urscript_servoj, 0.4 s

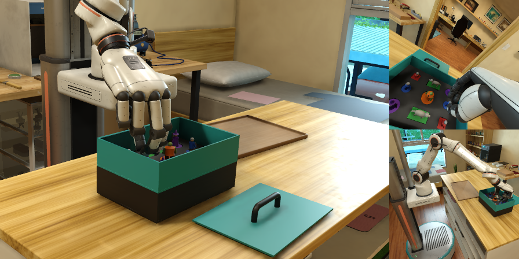R joints 42 32 91 -126 -35 121, 643 -393 978, 4 -1 -100, 99 -15 4, 13, tips 22 49 176, 34 83 178, 9 84 178, -14 57 94, -30 56 85. Torso joints 559. Base. Camera 1324 -1031 1314, -62 72 -31, 74 67 6
servoj([0.7328, 0.5644, 1.5899, -2.1986, -0.6033, 2.1043])
rq_move(231)
set_thumb([0.022, 0.049, 0.176])
set_index([0.034, 0.083, 0.178])
set_middle([0.009, 0.084, 0.178])
set_ring([-0.014, 0.057, 0.094])
set_little([-0.030, 0.056, 0.085])
set_torso([0.559])
set_base([0.000, 0.000, 0.0000])

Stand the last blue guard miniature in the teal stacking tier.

servoj([0.6761, 0.5514, 1.4850, -2.3196, -0.6979, 2.3170])
set_thumb([0.022, 0.048, 0.177])
set_index([0.033, 0.083, 0.178])
set_ring([-0.014, 0.057, 0.093])
